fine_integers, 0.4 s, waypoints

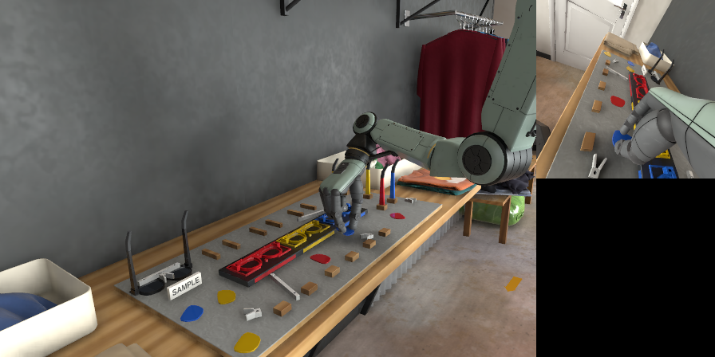R 474 122 56, -15 0 -99, -2 100 1, 5, tips 19 38 149, 22 71 150, 8 53 78, -13 50 70. Base. Camera -265 715 436, 86 -44 -26, -47 -88 -5
47445,12219,5582,293,-29875,-78,490,1915,3833,14889,2150,7138,15049,835,5329,7836,-1337,5041,6984,0,0,0

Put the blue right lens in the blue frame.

52961,8029,6028,-6749,-29160,-578,0,1978,4495,14719,2238,6447,14852,833,5330,7826,-1335,5044,6974,18,0,2
